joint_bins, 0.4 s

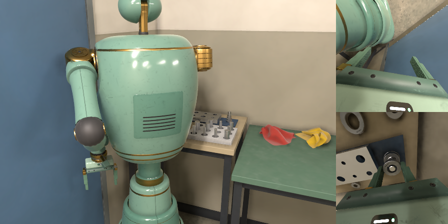R joints 86 20 -110 44 -107 78 -137, 619 -256 927, 7 -6 -100, 64 77 0, 47. L joints -59 0 -8 130 15 -80 29, 34 205 775, 0 0 -100, 0 100 0, 110. Torso joints 408. Base. Camera -1053 256 1448, 90 -29 -31, -31 -95 0

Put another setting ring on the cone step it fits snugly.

117 119 130 107 131 122 120 86 128 128 128 128 128 128 128 255 128 128 128 128
